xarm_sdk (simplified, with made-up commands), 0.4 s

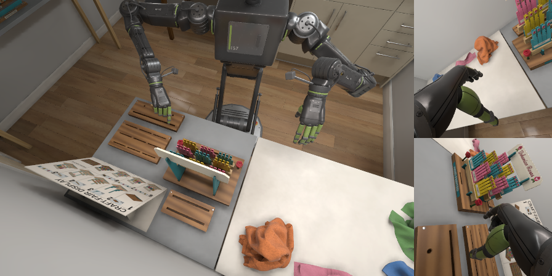R 409 -320 127, 30 -11 -95, 73 67 16, 57, tips 15 -3 124, 15 95 126, 6 44 74, -10 41 66, -22 39 59. L 435 249 235, 0 0 -100, -100 0 0, 96, tips 15 12 123, 21 -106 124, 4 -106 125, -13 -107 122, -28 -104 102. Base. Camera 870 13 876, -45 -13 -88, -21 98 -3
right.set_servo_cartesian([408.6, -320.4, 127.0, 170.5, 16.4, 129.6])
right.set_gripper_position(505)
right.move_thumb(14.9, -2.6, 124.3)
right.move_index(15.3, 95.3, 125.7)
right.move_middle(6.5, 43.5, 73.7)
right.move_ring(-9.9, 40.6, 66.3)
right.move_little(-21.6, 39.2, 59.4)
left.set_servo_cartesian([434.8, 249.3, 235.3, 179.9, 0.0, -90.0])
left.set_gripper_position(850)
left.move_thumb(15.0, 12.0, 123.1)
left.move_index(21.1, -105.6, 124.2)
left.move_middle(4.0, -106.2, 125.3)
left.move_ring(-12.6, -106.9, 121.5)
left.move_little(-28.2, -104.4, 102.2)
base.move(0.0, 0.0, 0.0)

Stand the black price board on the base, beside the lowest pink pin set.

right.set_servo_cartesian([368.2, -358.9, 111.2, 172.7, 24.3, 144.9])
right.move_thumb(14.9, -2.6, 124.2)
right.move_index(15.3, 95.5, 125.7)
right.move_middle(6.4, 43.9, 73.4)
right.move_ring(-9.9, 40.7, 66.4)
right.move_little(-20.9, 38.7, 59.4)
left.set_servo_cartesian([434.6, 249.2, 235.5, 179.9, 0.0, -90.0])
base.move(0.1, 0.2, 0.0)
